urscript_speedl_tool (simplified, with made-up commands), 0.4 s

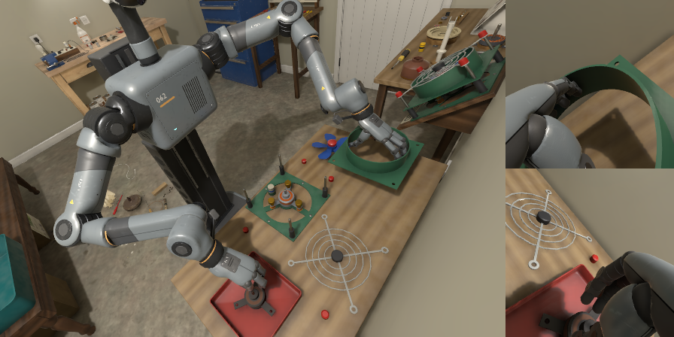R -139 638 211, 0 100 -1, 92 0 -40, 31, tips 17 23 123, 26 71 125, 6 71 124, -13 40 66. L 293 616 578, 1 100 -1, -74 1 67, 96, tips 17 27 113, 32 -131 105, 6 -131 108, -20 -128 106. Base. Camera 731, -15 72 68, 98 20 0

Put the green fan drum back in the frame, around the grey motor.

right: speedl(in_tool([0.000, 0.000, 0.000, 0.00, 0.00, 0.00]), a=5)
right: rq_move(172)
right: set_thumb([0.000, 0.000, 0.000])
right: set_index([0.000, 0.000, 0.000])
right: set_middle([0.000, 0.000, 0.000])
right: set_ring([0.000, 0.000, 0.000])
left: speedl(in_tool([0.183, 0.117, -0.064, 0.00, 0.00, 0.00]), a=5)
left: rq_move(0)
left: set_thumb([0.001, 0.002, -0.003])
left: set_index([0.000, -0.001, 0.003])
left: set_middle([0.000, -0.003, -0.002])
left: set_ring([0.000, -0.003, -0.005])
set_base([0.000, 0.000, 0.000])
